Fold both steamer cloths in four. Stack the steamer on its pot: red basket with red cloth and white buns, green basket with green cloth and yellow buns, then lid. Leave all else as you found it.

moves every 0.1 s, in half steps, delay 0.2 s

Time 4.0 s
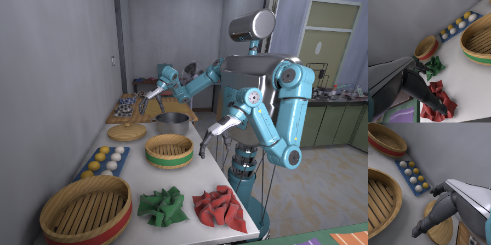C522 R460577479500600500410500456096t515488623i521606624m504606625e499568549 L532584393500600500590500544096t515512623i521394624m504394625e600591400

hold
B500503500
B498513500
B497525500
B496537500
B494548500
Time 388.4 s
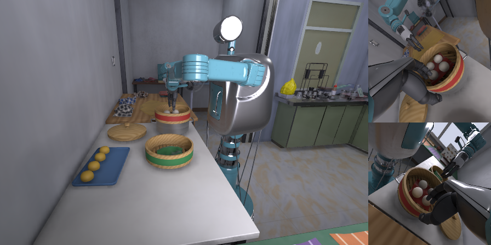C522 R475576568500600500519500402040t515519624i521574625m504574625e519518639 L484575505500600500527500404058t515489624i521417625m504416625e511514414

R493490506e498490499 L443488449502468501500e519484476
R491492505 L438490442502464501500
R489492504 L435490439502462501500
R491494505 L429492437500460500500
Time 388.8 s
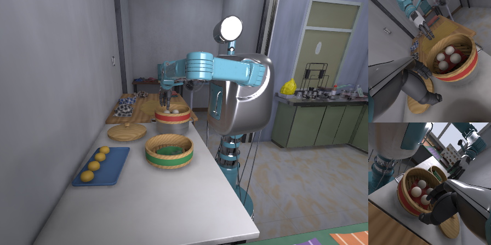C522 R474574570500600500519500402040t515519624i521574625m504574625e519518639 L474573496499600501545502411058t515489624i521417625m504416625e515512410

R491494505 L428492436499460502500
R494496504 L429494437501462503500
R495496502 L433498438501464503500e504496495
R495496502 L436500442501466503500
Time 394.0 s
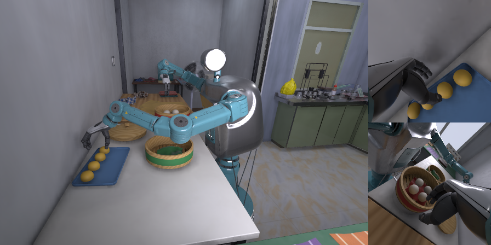C522 R469571572500600500518500402040t515519624i521574625m504574625e511549638 L403607433492600499598508516058t515489624i521417625m504416625e499574414

hold
hold
hold
hold
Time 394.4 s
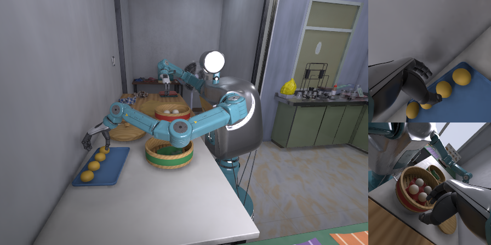C522 R470571572500600500519500402040t515519624i521574625m504574625e510550638 L403608433492600499598508516058t515489624i521417625m504416625e499578414

L498514506500502496500
L493528510501502492500
L494542508
L498548504500500496500
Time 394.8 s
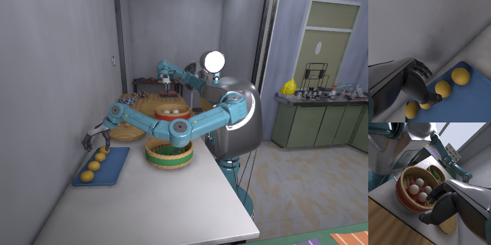C522 R470571572500600500519500402040t515519624i521574625m504574625e510550638 L403610433494600499599506515058t515489624i521417625m504416625e498578415

L500546500
L499538502
L500524500
hold
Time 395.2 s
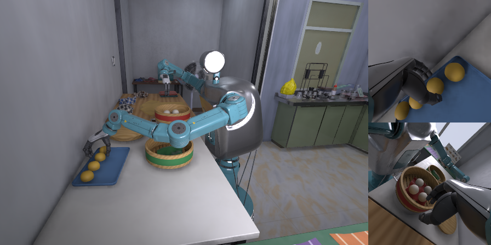C522 R470571572500600500519500402040t515519624i521574625m504574625e510550638 L403619434497600499599503515058t515489624i521417625m504416625e498581418

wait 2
Lt500495500i500503500m500503500
Lt500493500i500505500m500505500
Li500505500
Lt500495500i500505500m500505500
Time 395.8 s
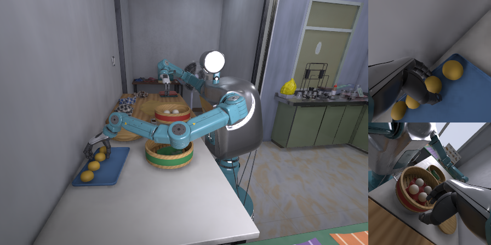C522 R469571572500600500519500402040t515519624i521574625m504574625e510550638 L403621434496600499599504515054t515487625i521418625m504418625e498582418

Lt500496500i500505500m500505500
Lt500501500i499500500m500505500
Li500499500m500505500
Lt500498500i500501500m499500500
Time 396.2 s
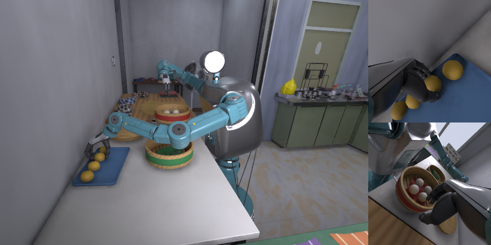C522 R469571572500600500519500402040t515519624i521574625m504574625e510550638 L403621434496600499599504515044t515483625i521423625m504424625e498582418

Lt500495499i500503500m500499500
hold
Li500503500m500501500
hold
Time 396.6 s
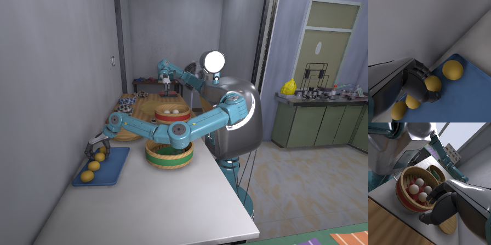C522 R470571572500600500519500402040t515519624i521574625m504574625e510550638 L403621434497600499599504515044t515482624i521423625m504424625e498582418

hold
L502476501
L504452500500502500500
L508440501500504500500
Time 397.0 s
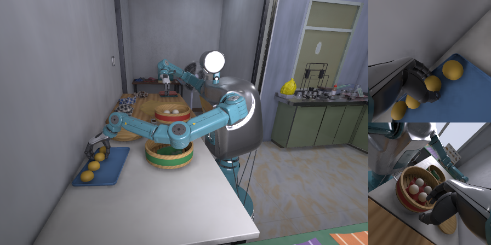C522 R469571572500600500519500402040t515519624i521574625m504574625e510550638 L403621434497600499599503515043t515482624i521424626m504425626e498582418

L514448502500508500500
L530452502500514500500
L543452501500520500500
L562454503500526500500
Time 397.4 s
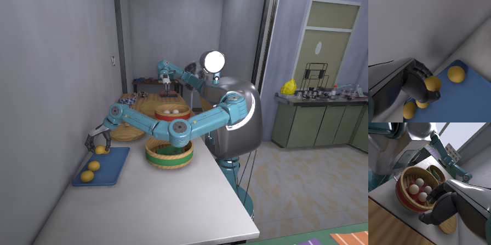C522 R469571572500600500519500402040t515519624i521574625m504574625e510550638 L405610435496600499599504511042t515482624i521424626m504425626e498579416

L575458504501532498500
L583468505501538498500
L585478504501540498500e552502444
L587488505501540498500e556502446
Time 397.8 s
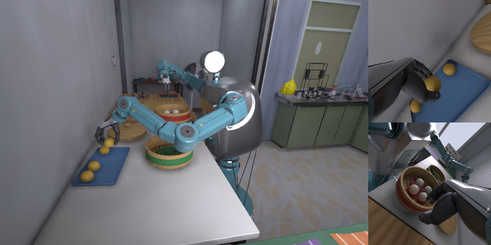C522 R469571572500600500519500402040t515519624i521574625m504574625e510550638 L418600435496600500600504491042t515482624i521424626m504425626e505579406

L587494505501540498500
L587498505501540498500
L589498506501540498500
L591498507501542498500
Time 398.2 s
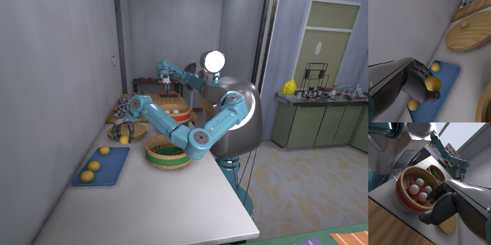C522 R470571572500600500519500402040t515519624i521574625m504574625e510550638 L436598436496600500593504463042t515481624i521425626m504425626e516580395

L589498506501542498500
L587498505502540496500
L585498504502540496500
L583500505501538498500
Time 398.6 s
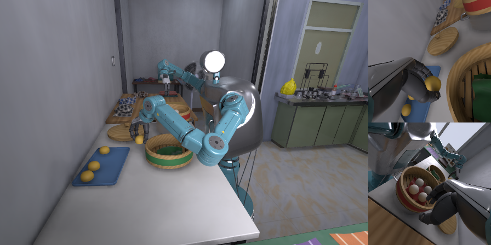C522 R469571572500600500519500402040t515519624i521574625m504574625e510550638 L454597437496600501579504438042t515481624i521425626m504425626e528580387

L578500506501536498500
L572500505501534498500
L568502503501532498500
L564508504501528498500
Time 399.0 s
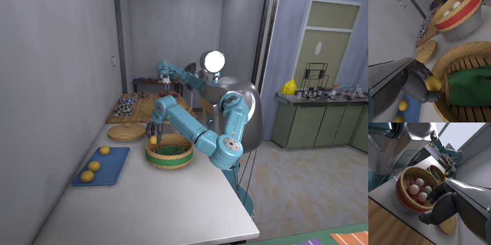C522 R470571572500600500519500402040t515519624i521574625m504574625e510550638 L471597438497600502560504420042t515481624i521425626m504425626e538579382

L559516504501526498500
L553524503501526498500
L549530502501524498500
L547532503500522500500
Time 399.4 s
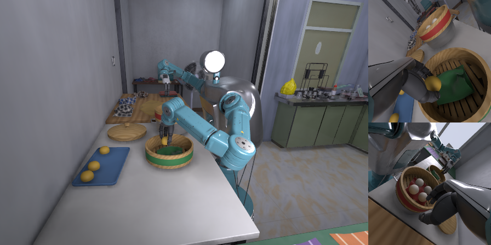C522 R470571572500600500519500402040t515519624i521574625m504574625e510550638 L484599439498600503543503410042t515481624i521425626m504425626e547577379

L542530503500518500500
L525518502501512498500
L509508500
hold
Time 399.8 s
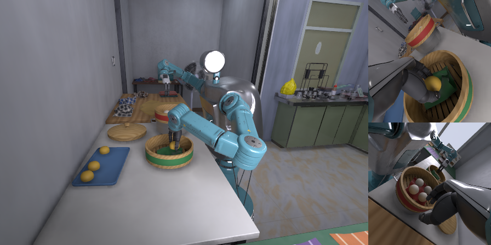C522 R470571572500600500519500402040t515519624i521574625m504574625e510550638 L493605440498600503529504404042t515481624i521425626m504425626e555575377

hold
hold
L503512503
L507526505500502500500
L507540505
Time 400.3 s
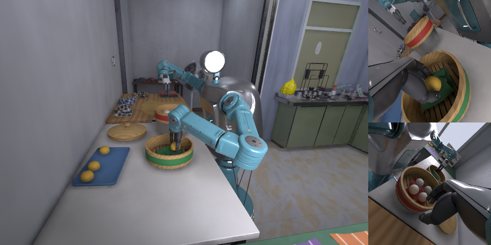C522 R470571572500600500519500402040t515519624i521574625m504574625e510550638 L494606440499600503528504404042t515481624i521425626m504425626e556575377

L504544502
L502542501
L502534501e504500500
L500520500
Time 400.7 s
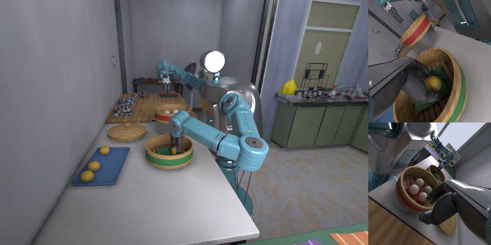C522 R469571572500600500519500402040t515519624i521574625m504574625e510550638 L495613440499600504527504404042t515481624i521425626m504425626e558576377

L500508500
hold
hold
hold
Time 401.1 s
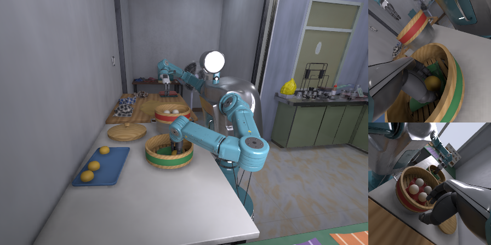C522 R469571572500600500519500402040t515519624i521574625m504574625e510550638 L495618440499600504527504404042t515481624i521425626m504425626e559577377

hold
Lt500502501i500498500m500497500
Lt500506501i500494500m500494500
Lt500508501i500493500m500493500
Lt500506500
